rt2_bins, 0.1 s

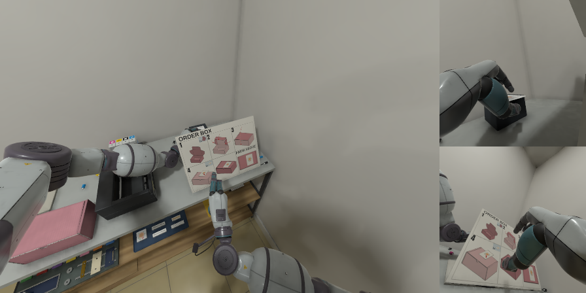R 479 26 136, 93 13 -35, 36 -6 93, 53, tips 21 7 153, 21 108 155, 9 54 93. L 858 127 85, 62 -61 -49, -62 0 -78, 22, tips 21 -28 153, 23 -87 155, 9 -55 93. Base. Head 0 45. Camera 148 0 700, 71 0 -70, 0 -100 0

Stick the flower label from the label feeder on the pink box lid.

0 128 128 128 128 128 128 141 128 128 128 128 128 128 128 128 128 130 128 128 128 129 128 209 128 128 128 128 128 128 128 128 128 128 128 128 128 128
